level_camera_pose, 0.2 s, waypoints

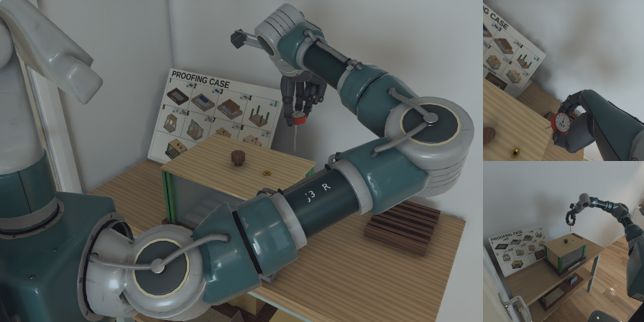R 112 352 823, 1 100 0, 55 -1 84, 35, tips 15 21 124, 24 71 125, 7 71 125, -10 43 56, -22 42 50. Base. Camera 662, -1 49 87, 100 1 0
R528588456501600500555499584035t500500500i500500500m500500500r500500500l500500500 B500500500

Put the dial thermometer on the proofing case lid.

R516588449500600499555500584020t501517496i499490498m500491498r500499500l501500500
